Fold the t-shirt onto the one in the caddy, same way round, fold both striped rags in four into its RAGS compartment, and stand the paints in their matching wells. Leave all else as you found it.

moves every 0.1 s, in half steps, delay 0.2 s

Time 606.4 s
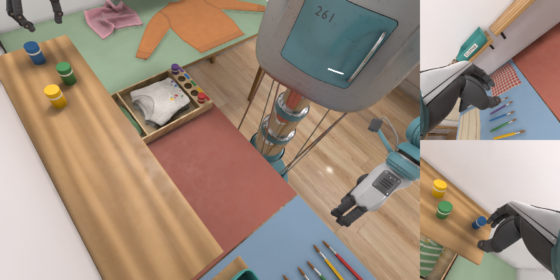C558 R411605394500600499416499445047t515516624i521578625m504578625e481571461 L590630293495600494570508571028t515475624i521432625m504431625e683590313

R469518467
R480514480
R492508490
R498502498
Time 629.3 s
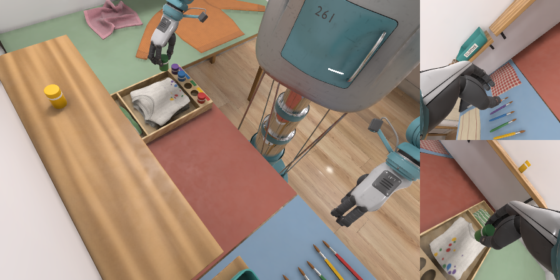C558 R482655425499600499437499422025t515527624i521566625m504566625e543592497 L590630293494600494570508571028t515475624i521432625m504431625e683590313

R549560543500496500500
R551558543500494500500
R549562537500494500500
R543564529500496500500
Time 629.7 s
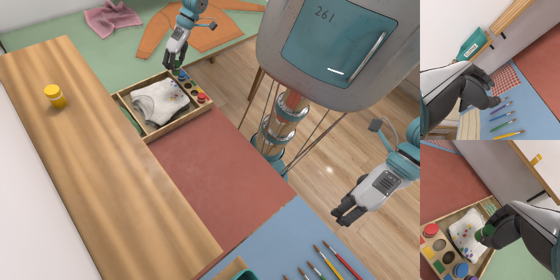C558 R492668434499600499440498420025t515527624i521566625m504566625e550588500 L590630293494600494570508571028t515475624i521432625m504431625e683590313

R530566521
R520564514500498498500
R510554506
R504538500
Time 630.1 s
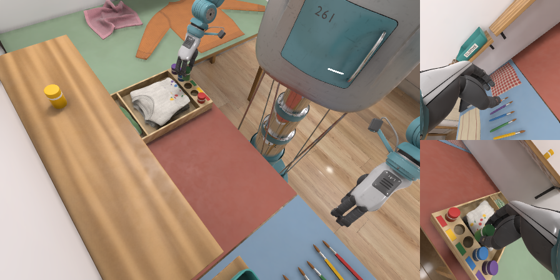C558 R501682441499600498443498418025t515527624i521566625m504566625e550587501 L590630293494600494570508571028t515475624i521432625m504431625e683590313

R502520500
R500506500
hold
hold
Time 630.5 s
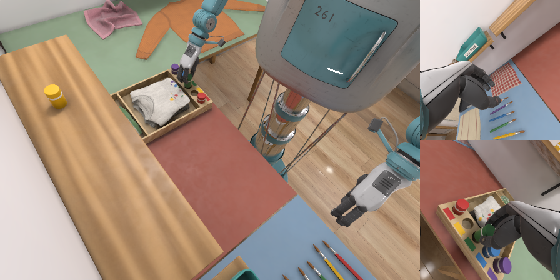C558 R502691441500600498443498418025t515527624i521566625m504566625e546590499 L590630293495600494570508571028t515475624i521432625m504431625e683590313

R500500500
R500504500
R500508500
R500510500
R500510500
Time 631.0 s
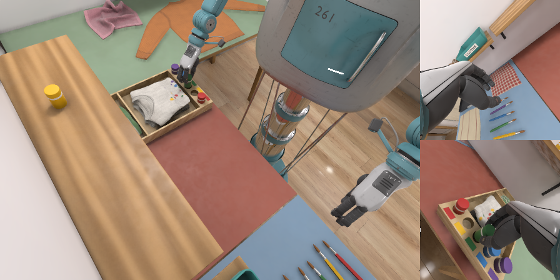C558 R502691441500600498443499418025t515527624i521566625m504566625e545590499 L590630293494600494570508571028t515475624i521432625m504431625e683590313

R500510498
R500510500
R500510500
R500510500
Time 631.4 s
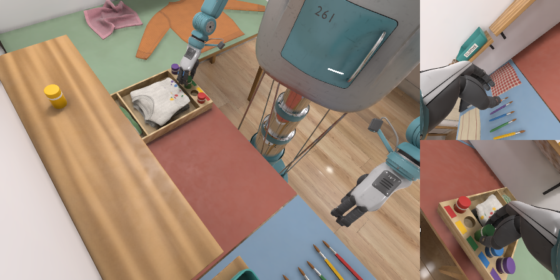C558 R502694441500600498443499418025t515526624i521566625m504566625e544591498 L590630293494600494570508571028t515475624i521432625m504431625e683590313

R500512500
R500512500
R500510500
R500508500
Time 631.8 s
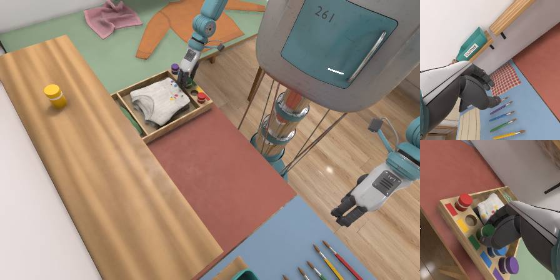C558 R502696441500600498443499418025t515526624i521566625m504566625e543592497 L590630293494600494570508571028t515475624i521432625m504431625e683590313

R500500500
hold
hold
hold
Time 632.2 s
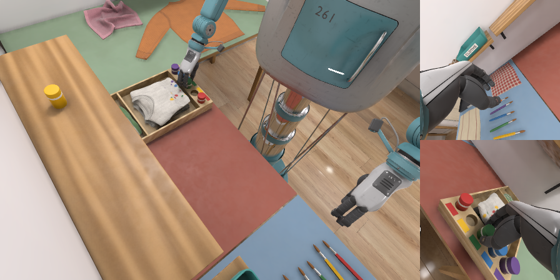C558 R502696441500600498443499418025t515526624i521566625m504566625e542592497 L590630293494600494570508571028t515475624i521432625m504431625e683590313

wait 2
Rt500513497i500492498m500496499
Rt500505499i500497499m500498499
Rt500499500i500501500m500501500
Rt500499500i500501500
Rt500498500i500502500m500502500
Rt500498500i500502500m500502500
Rt500495500i500505500m500506500
Rt500492500i500509500m500509500
hold
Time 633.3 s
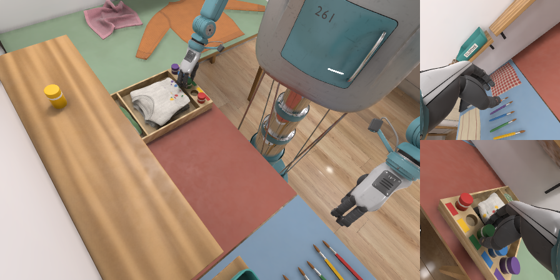C558 R502697441500600498443499418030t515524624i521569625m504569625e542592497 L590630293494600494570508571028t515475624i521432625m504431625e683590313

hold
hold
hold
hold
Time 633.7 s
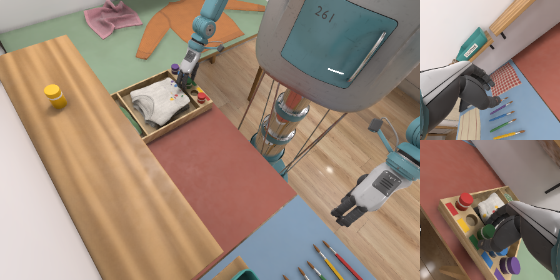C558 R502697441500600498443499418047t515516624i521578625m504578625e542592497 L590630293494600494570508571028t515475624i521432625m504431625e683590313

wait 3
R500486500
R500468500
R498450500
R494436496
R488428488
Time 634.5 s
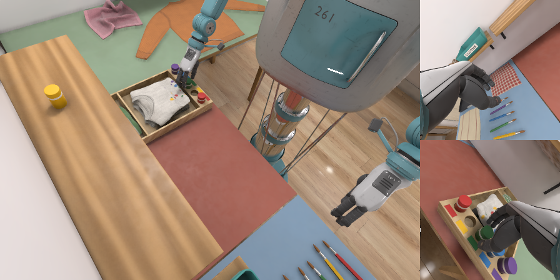C558 R502693441500600498443499418047t515516624i521578625m504578625e544591498 L590630293494600494570508571028t515475624i521432625m504431625e683590313

R482426480500502502500
R473428473
R467430467500502500500
R461434459500502500500
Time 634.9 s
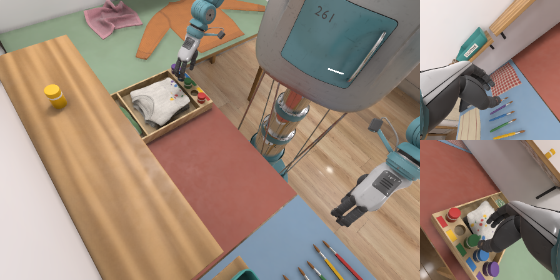C558 R500679439499600498443498418047t515516624i521578625m504578625e551586501 L590630293494600494570508571028t515475624i521432625m504431625e683590313

R457436453500504500500
R457436453
R457436453500502500500
R459436453500502500500
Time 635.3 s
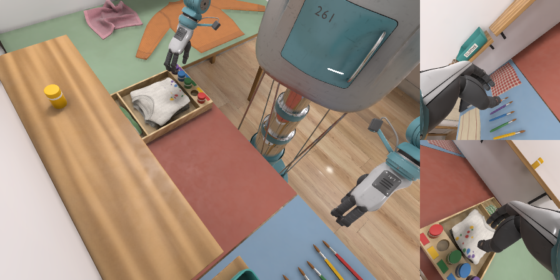C558 R492664431499600499441499419047t515516624i521578625m504578625e550588500 L590630293495600494570508571028t515475624i521432625m504431625e683590313

R461436455
R463436455500502500500
R463434455
R463434455500502500500
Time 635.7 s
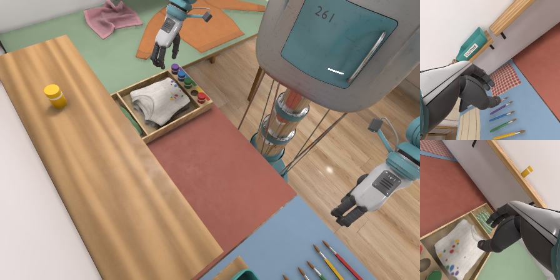C558 R483650421499600499440499420047t515516624i521578625m504578625e541592497 L590630293494600494570508571028t515475624i521432625m504431625e683590313

R463436453
R463438451500502500500
R463440451
R461442451500502500500
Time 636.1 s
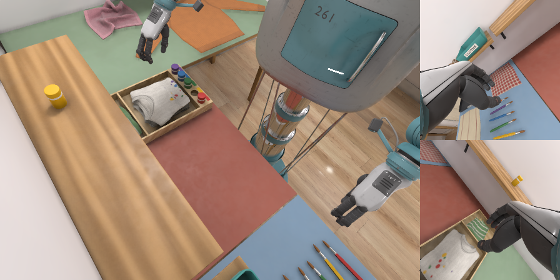C558 R475636411499600499439499421047t515516624i521578625m504578625e527593493 L590630293494600494570508571028t515475624i521432625m504431625e683590313

R459446449500502500500
R457450447
R457452445500502500500
R455452443
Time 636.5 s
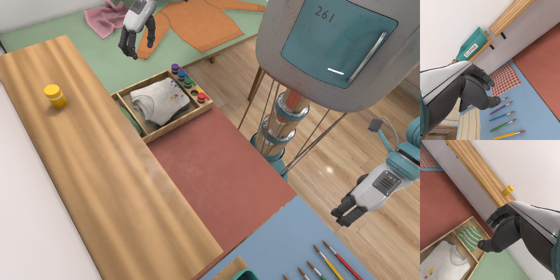C558 R467624400500600500437499422047t515516624i521578625m504578625e509591485 L590630293495600494570508571028t515475624i521432625m504431625e683590313

R453452441498502500500
R449456439498504500500e435452447
R449460439e445460441
R447468439500502502500e457482433
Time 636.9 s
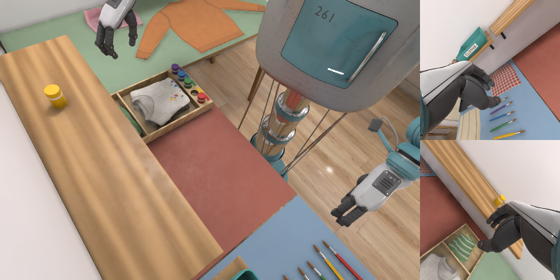C558 R457614388500600500436500423047t515516624i521578625m504578625e493582475 L590630293495600494570508571028t515475624i521432625m504431625e683590313

R445476437500502502500
R447484433498504500500
R445488431498504500500
R445492431500504502500
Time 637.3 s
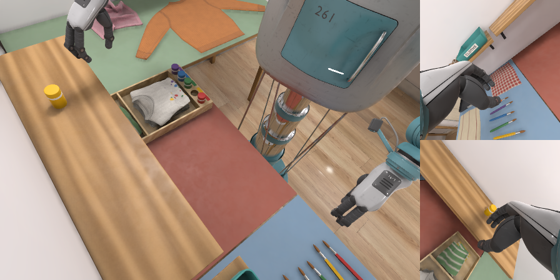C558 R445607375500600501435500424047t515516624i521578625m504578625e483577460 L590630293495600494570508571028t515475624i521432625m504431625e683590313

R445496433500504502500
R451504439
R457512449
R467518461
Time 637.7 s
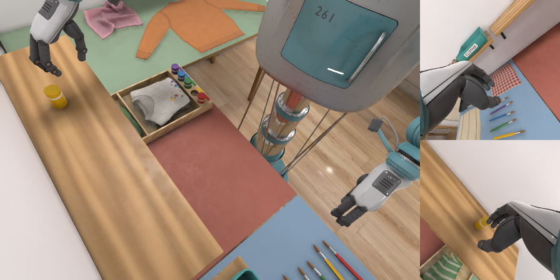C558 R434605361500600501432501427047t515516624i521578625m504578625e480581440 L590630293495600494570508571028t515475624i521432625m504431625e683590313

R477518472
R488512486
hold
hold
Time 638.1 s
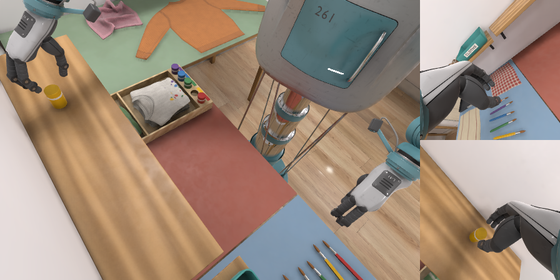C558 R426609352500600501432501427047t515516624i521578625m504578625e480580428 L590630293494600494570508571028t515475624i521432625m504431625e683590313

hold
R500504500
R500510500
R500520500
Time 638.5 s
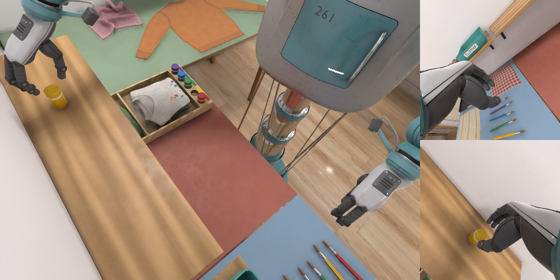C558 R426609352500600500432500427047t515516624i521578625m504578625e480581428 L590630293494600494570508571028t515475624i521432625m504431625e683590313

R500528500
R500532500
R500530498
R500522500
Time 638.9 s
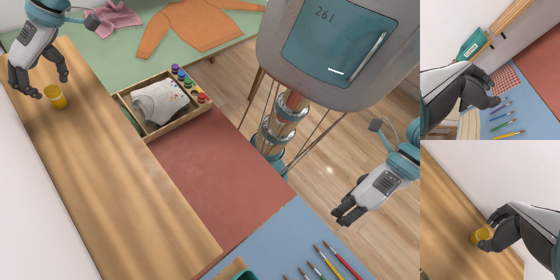C558 R426613351500600500432500427047t515516624i521578625m504578625e481582428 L590630293494600494570508571028t515475624i521432625m504431625e683590313

R500514500
R500506500
hold
hold
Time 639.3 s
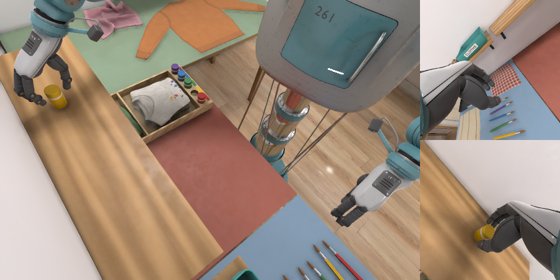C558 R426618351500600500432500427047t515516624i521578625m504578625e481584428 L590630293494600494570508571028t515475624i521432625m504431625e683590313

R500500500t500506500i500495500m500495500
hold
Rt500506500i500495500m500495500
Rt500504500i500495500m500495500
Rt500504500i500495500m500495500
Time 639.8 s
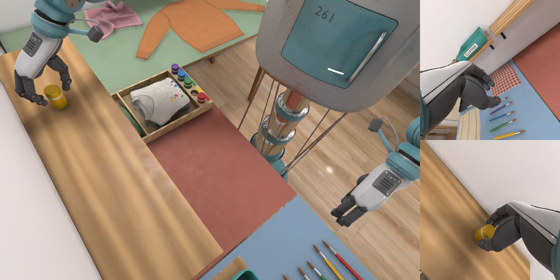C558 R426618351500600500432500427039t515520624i521574625m504574625e481584428 L590630293494600494570508571028t515475624i521432625m504431625e683590313

Rt500504500i500495500m500495500
Rt500504500i500495500m500495500
Rt500504500i500495500m500495500
Rt500503500i500498500m500499500
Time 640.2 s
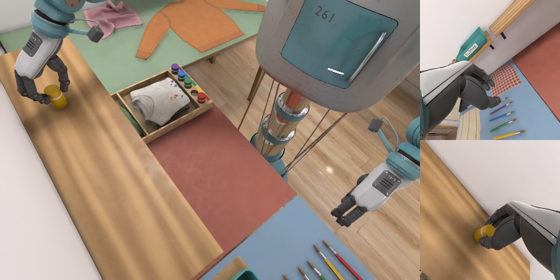C558 R426618351500600500432500427029t515525624i521569625m504568625e481584428 L590630293494600494570508571028t515475624i521432625m504431625e683590313

Rt501509498i500496499m500499499
Rt501515496i500492497m501497498
Rt502516495i500491497m501496498
Rt501516496i499489497m500493498
Rm500493498
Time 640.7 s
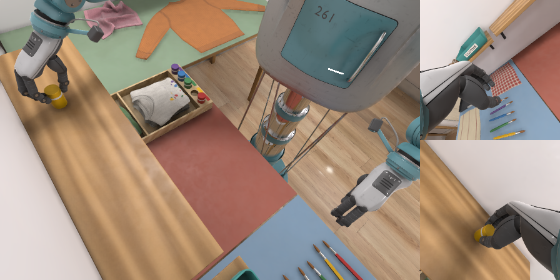C558 R426618351500600500432500427026t515526624i521567626m504567625e481584428 L590630293494600494570508571028t515475624i521432625m504431625e683590313

hold
hold
hold
hold
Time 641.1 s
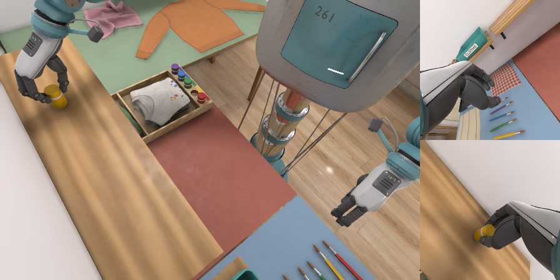C558 R426618351500600500432500427025t515526624i521566625m504566625e481584428 L590630293494600494570508571028t515475624i521432625m504431625e683590313

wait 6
R500486500
R502470502
R514464514
R531468529
R549476551498498500500
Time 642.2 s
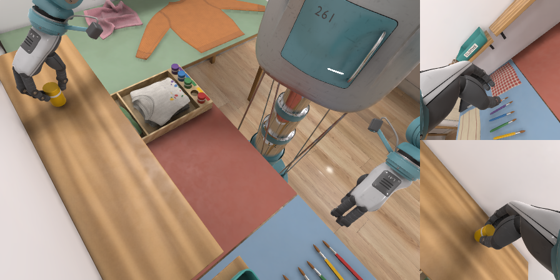C558 R426615351500600500432500427025t515526624i521566625m504566625e481583428 L590630293494600494570508571028t515475624i521432625m504431625e683590313

R563484567
R569494569500496500500
R567504565
R563514565
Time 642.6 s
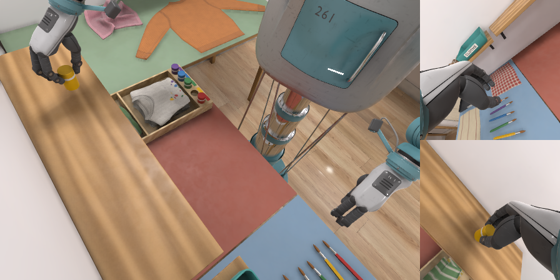C558 R435610361499600499433498426025t515526624i521566625m504566625e481583443 L590630293494600494570508571028t515475624i521432625m504431625e683590313

R561520565500498498500
R561522563500496498500
R561524559500496500500e533486573
R559530555500496500500e549528559
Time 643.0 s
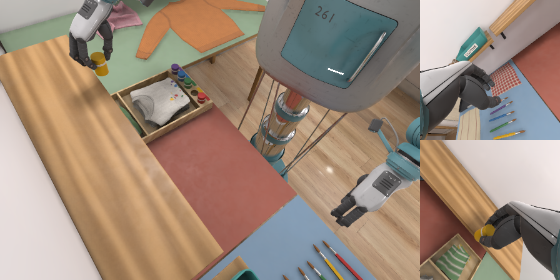C558 R449612375499600499434498425025t515526624i521566625m504566625e485579463 L590630293494600494570508571028t515475624i521432625m504431625e683590313

R553538555e559548551
R549546555502498498500
R547554553502498500500
R545560551
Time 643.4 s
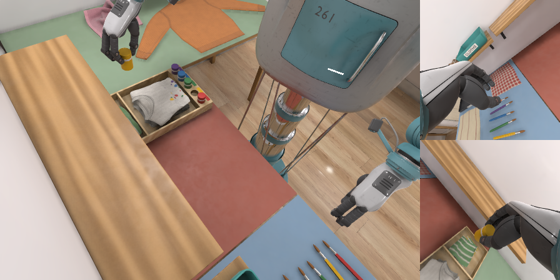C558 R462618387498600498436497423025t515526624i521566625m504566625e494582477 L590630293494600494570508571028t515475624i521432625m504431625e683590313

R545564549500498500500
R545566547
R545566547502498500500
R545564547502496500500
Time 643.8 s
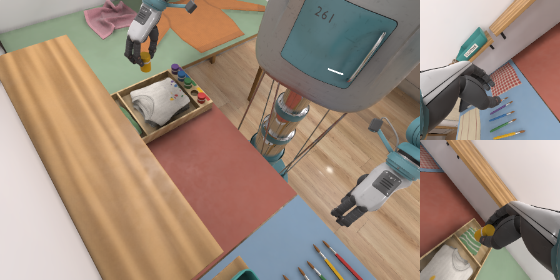C558 R472631398498600498437498422025t515526624i521566625m504566625e510590487 L590630293494600494570508571028t515475624i521432625m504431625e683590313

R547562545
R547562543500498500500
R545562543500498500500
R545564543500498500500
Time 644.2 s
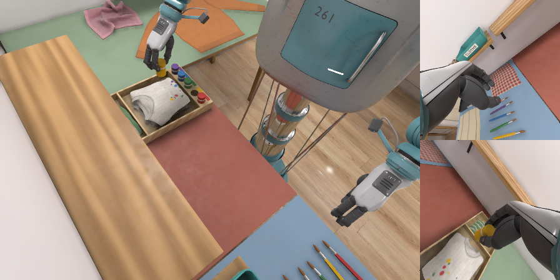C558 R481644408498600499439498421025t515526624i521566625m504566625e527592494 L590630293494600494570508571028t515475624i521432625m504431625e683590313

R545564543500498500500
R547562541500498500500
R547562543500498500500
R551562543500496500500
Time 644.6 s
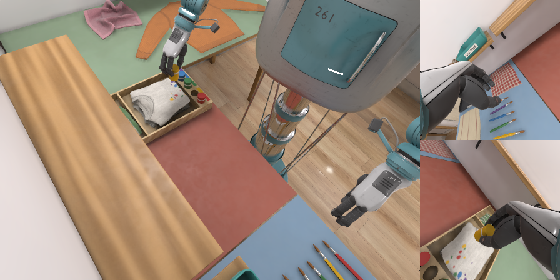C558 R491658417498600499440498420025t515526624i521566625m504566625e540591498 L590630293494600494570508571028t515475624i521432625m504431625e683590313

R553560543
R549562539500498500500
R543564533500498500500
R532566521
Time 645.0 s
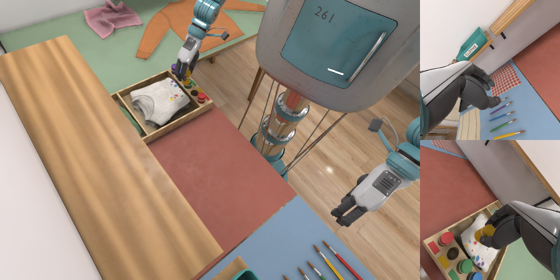C558 R502671426497600498442497419025t515526624i521566625m504566625e550588500 L590630293494600494570508571028t515475624i521432625m504431625e683590313

R522566514
R510554506
R502538502
R500520500
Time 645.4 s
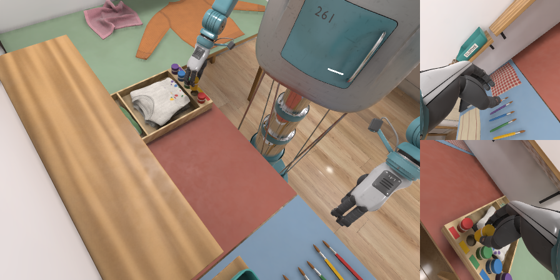C558 R509685432497600498442497418025t515526624i521566625m504566625e554591498 L590630293494600494570508571028t515475624i521432625m504431625e683590313

hold
hold
R500500500
hold
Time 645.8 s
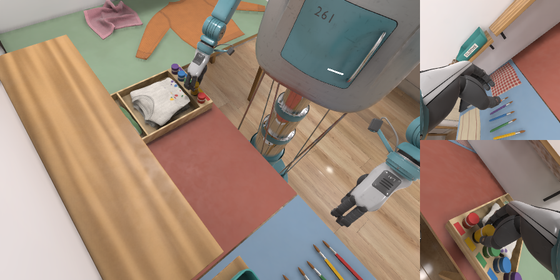C558 R510691432497600498443497418025t515526624i521566625m504566625e554594496 L590630293494600494570508571028t515475624i521432625m504431625e683590313

R500502500
R500506500
R500508500
R500510500
R500510500
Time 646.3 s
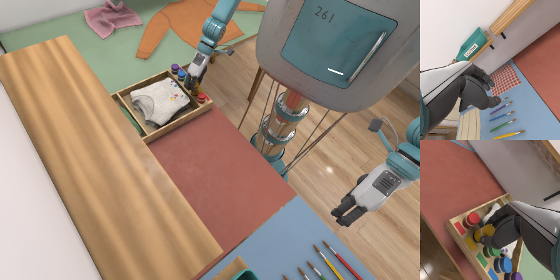C558 R510692432497600498442497418025t515526624i521566625m504566625e554595496 L590630293494600494570508571028t515475624i521432625m504431625e683590313

R500512500
R500512500
R500510500
R500510500
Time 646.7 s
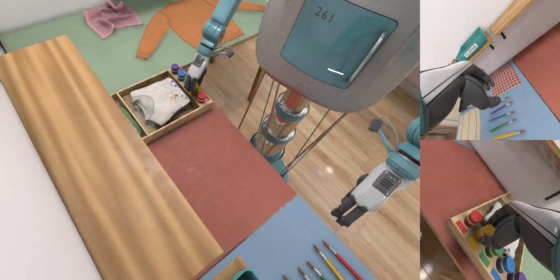C558 R510694432498600498442497418025t515526624i521566625m504566625e553596495 L590630293494600494570508571028t515475624i521432625m504431625e683590313

R500512500
R500512500
R500510500
hold
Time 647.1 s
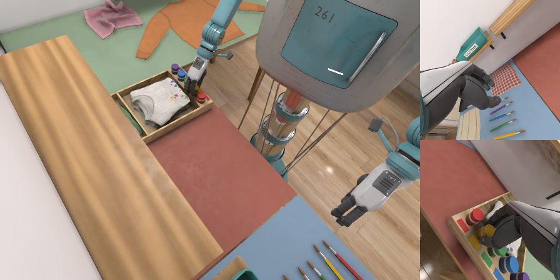C558 R510696432497600498442497418025t515526624i521566625m504566625e553597494 L590630293494600494570508571028t515475624i521432625m504431625e683590313

R500500500
hold
hold
hold
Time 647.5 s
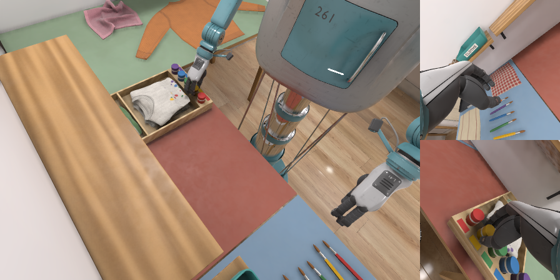C558 R510696432498600498443497418025t515526624i521566625m504566625e552598494 L590630293494600494570508571028t515475624i521432625m504431625e683590313

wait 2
Rt500508498i500495499m500497499
Rt499500500i500499500m500499500
Rt500499500i500501500m500501500
Rt500499500i500502500m500502500
Rt500498500i500502500m500503500
Rt500498500i500503500m500503500
Rt500492500i500508500m500508500
Ri500509500m500509500
hold
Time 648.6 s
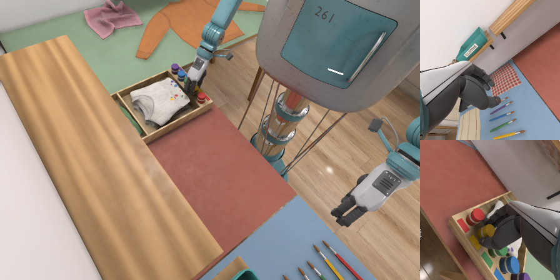C558 R509697432497600498442497418031t515523625i521569626m504569625e552598494 L590630293494600494570508571028t515475624i521432625m504431625e683590313

hold
hold
hold
hold
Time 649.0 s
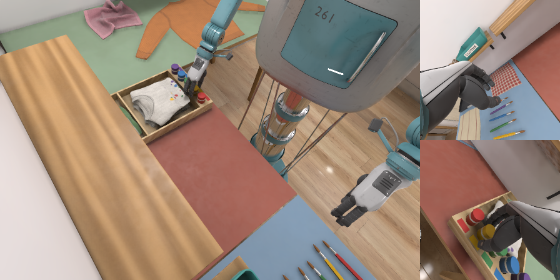C558 R509697432497600498442497418047t515516625i521578626m504578625e552598493 L590630293494600494570508571028t515475624i521432625m504431625e683590313

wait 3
R500486500
R500470500
R498454500
R494442496
R492434494
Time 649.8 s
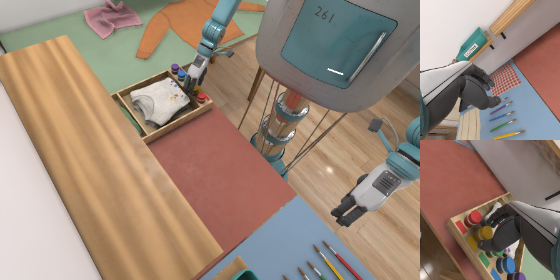C558 R509692432498600498442497418047t515516625i521578626m504578625e553596495 L590630293494600494570508571028t515475624i521432625m504431625e683590313

R488428496500502500500
R482424504500504498500
R478424512500506498500
R472426521502506498500e520468514
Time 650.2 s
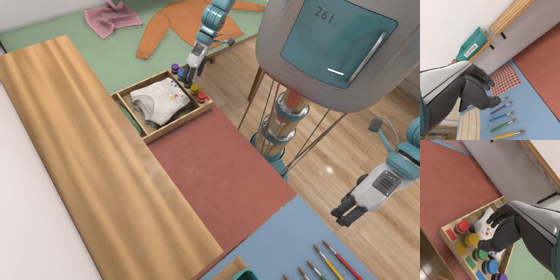C558 R507678431498600499442497419047t515516625i521578626m504578625e554589499 L590630293494600494570508571028t515475624i521432625m504431625e683590313

R470430525502506498500e550490499
R470434525500506498500e552500493
R466438525e536502493
R461442527500506500500e518500496
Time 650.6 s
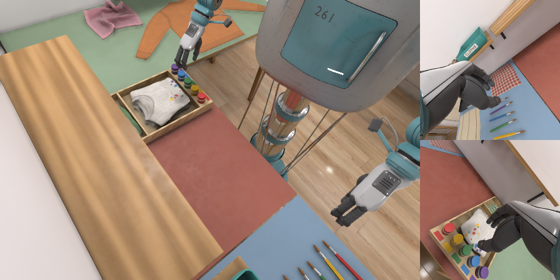C558 R501662436500600499438499422047t515516625i521578626m504578625e558582503 L590630293495600494570508571028t515475624i521432625m504431625e683590313

R457446529500506500500e506498500
R455448531500506500500e498504498
R451448531500506500500e496516494
R447452533500506500500e490524490
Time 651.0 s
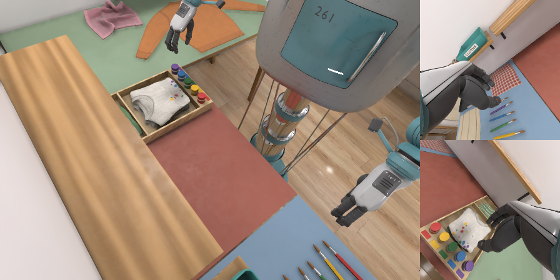C558 R493649442500600499435499424047t515516625i521578626m504578625e563582502 L590630293494600494570508571028t515475624i521432625m504431625e683590313

R443456535500506500500e482530486
R443460535502506500500e476536484
R447466531502506500500e474538483
R458476525e476536480
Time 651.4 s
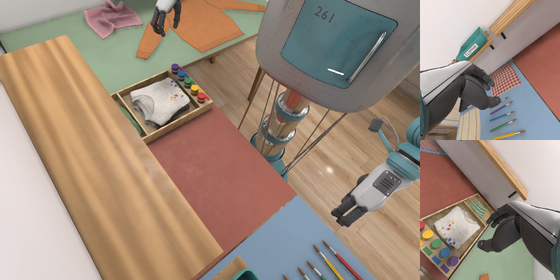C558 R481639449500600499432499427047t515516625i521578626m504578625e561586500 L590630293494600494570508571028t515475624i521432625m504431625e683590313

R470484519500502502500e482530480
R484492510e490518488
R494498502500502500500
hold
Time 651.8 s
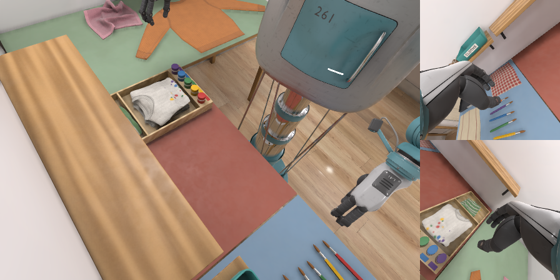C558 R473634454500600499430499428047t515516625i521578626m504578625e556594496 L590630293494600494570508571028t515475624i521432625m504431625e683590313

hold
Rt501498500i500502500m500502500 Lt500503500i500497500m500497500
Rt501492500i500507500m500507500 Lt500509500i500491500m500492500
Rt500487500i500513500m500513500 Lt500514500i500486500m500486500
Rt500483500i500516500m500516500 Lt500517500i500483500m500483500
